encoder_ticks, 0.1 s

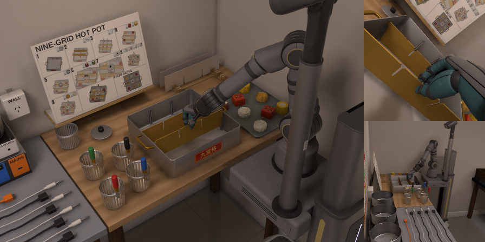R joints -10 1 30 136 -71 29 102, 392 185 97, 7 -2 -100, 100 -3 7, 0, tips 12 35 104, 20 44 105, 5 45 105. Torso joints 519. Base. Camera -623 900 1109, 65 -44 -62, -58 -81 -3
1930,2064,2385,3592,1243,2374,3203,0,12,35,104,20,44,105,5,45,105,519,0,0,2048

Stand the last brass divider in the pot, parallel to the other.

1922,2111,2381,3603,1126,2380,3321,0,13,45,100,19,39,102,4,38,101,519,0,0,2048
